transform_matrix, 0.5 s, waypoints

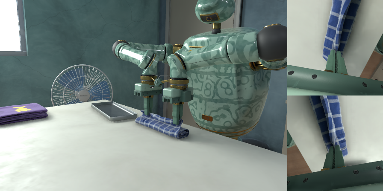R 450 -85 54, 1 0 -100, 100 1 1, 3. L 447 80 55, 0 0 -100, -100 -2 0, 3. Base. Camera 1022 625 288, -60 -78 -18, -79 61 1
right matrix: -0.012 1.000 0.007 0.450 1.000 0.012 0.001 -0.085 0.001 0.007 -1.000 0.054; gripper: 0.003
left matrix: 0.018 -1.000 0.003 0.447 -1.000 -0.018 -0.002 0.080 0.002 -0.003 -1.000 0.055; gripper: 0.003
base: 0.000 0.000 0.000

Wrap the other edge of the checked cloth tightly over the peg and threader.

right matrix: -0.012 1.000 0.001 0.428 1.000 0.012 -0.005 -0.085 -0.005 0.001 -1.000 0.044; gripper: 0.012
left matrix: 0.018 -1.000 0.002 0.426 -1.000 -0.018 -0.002 0.080 0.002 -0.002 -1.000 0.045; gripper: 0.012
